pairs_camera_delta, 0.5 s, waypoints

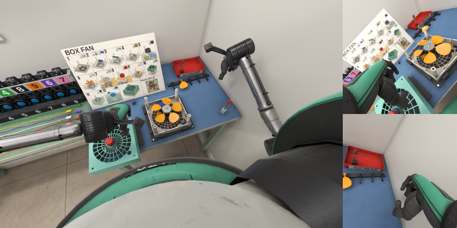R 243 -194 639, 0 49 87, 38 -80 46, 18, tips 17 24 106, 17 70 108, 6 44 74, -10 40 66, -21 39 59. L -174 36 539, 1 50 86, 5 86 -50, 34, tips 16 -13 112, 15 -81 115, 6 -43 74, -10 -40 66, -22 -39 60. Base. Head -15 59. Camera 1420, 1 -50 -86

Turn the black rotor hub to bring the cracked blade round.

R: position x=+0 y=+0 z=+0 rotation rx=+0.0 ry=-0.1 rz=+0.0 grip=+1 thumb thumb_x=+0 thumb_y=+0 thumb_z=+0 index index_x=+0 index_y=-1 index_z=+1 middle middle_x=+0 middle_y=+0 middle_z=+0 ring ring_x=+0 ring_y=+0 ring_z=+0 little little_x=+1 little_y=+0 little_z=+0 | L: position x=+96 y=-66 z=+42 rotation rx=-0.2 ry=-18.1 rz=-31.2 grip=-9 thumb thumb_x=+0 thumb_y=-7 thumb_z=-4 index index_x=+1 index_y=+7 index_z=-2 middle middle_x=+1 middle_y=+0 middle_z=-3 ring ring_x=+0 ring_y=+0 ring_z=-3 little little_x=+1 little_y=+0 little_z=-3 | base forward=+0 left=+0 turn_left=+0.0
